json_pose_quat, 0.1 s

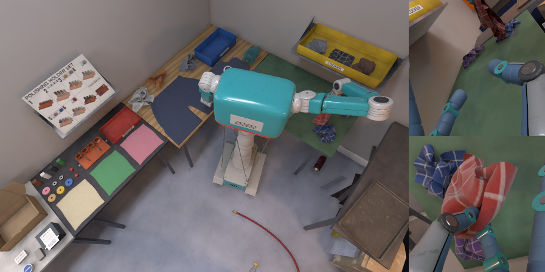R 245 -454 1058, 0 1 -100, 100 9 0, 0, tips 0 -6 125, 83 0 119, 0 7 128, -85 0 118. L 359 60 1003, -15 -99 -1, -99 15 1, 36, tips 0 24 123, 94 0 110, 0 -25 123, -93 0 111. Base. Camera -792 -85 2350, 40 22 -89, 35 -93 -8
{"right": {"position": [0.245, -0.454, 1.058], "rotation": [0.002, -0.676, -0.737, -0.002], "gripper": 0.000, "thumb": [0.000, -0.006, 0.125], "index": [0.083, 0.000, 0.119], "middle": [0.000, 0.007, 0.128], "ring": [-0.085, 0.000, 0.118]}, "left": {"position": [0.359, 0.060, 1.003], "rotation": [0.537, 0.466, -0.535, 0.457], "gripper": 0.036, "thumb": [0.000, 0.024, 0.123], "index": [0.094, 0.000, 0.110], "middle": [0.000, -0.025, 0.123], "ring": [-0.093, 0.000, 0.111]}, "base": [0.000, 0.000, 0.000]}

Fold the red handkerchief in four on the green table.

{"right": {"position": [0.247, -0.448, 1.065], "rotation": [0.003, -0.666, -0.746, -0.002], "thumb": [0.000, 0.013, 0.114], "index": [0.085, 0.000, 0.117], "middle": [0.000, -0.023, 0.110], "ring": [-0.086, 0.000, 0.117]}, "left": {"position": [0.360, 0.059, 1.003], "rotation": [0.539, 0.464, -0.533, 0.459], "index": [0.097, 0.000, 0.107], "middle": [0.000, -0.024, 0.123], "ring": [-0.096, 0.000, 0.108]}}
